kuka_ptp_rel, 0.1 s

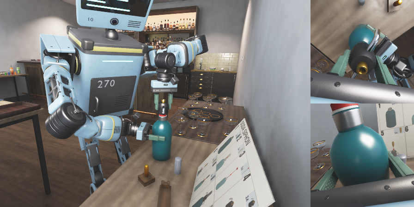R joints 79 13 -122 109 -47 -73 111, 383 97 125, 75 66 -7, 66 -75 0, 94. L joints 131 29 -109 121 -78 74 59, 379 94 261, -1 0 -100, -46 -89 0, 51. Torso joints 456. Base. Camera 918 -438 480, -72 64 -26, 66 75 2

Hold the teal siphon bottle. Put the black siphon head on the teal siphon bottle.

R: GRIP(84.0)
L: PTP_REL {A1 -0.50, A2 -0.06, A3 -0.37, A4 0.09, A5 -0.73, A6 -0.38, A7 0.24}
L: GRIP(41.5)
